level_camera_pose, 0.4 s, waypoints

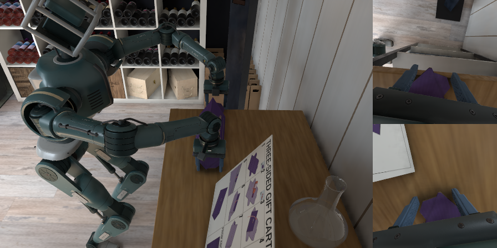R 74 814 725, 4 100 -4, -99 4 12, 71. L 129 814 1124, 4 100 3, 99 -3 -15, 72. Base. Camera 834, -1 64 77, 100 1 0
R519704431504600496401504512071 L532704531504600503599497485072 B500500500

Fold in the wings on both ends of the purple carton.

R519704431504600496401504512069 L532704531504600503599496485069 B499500500
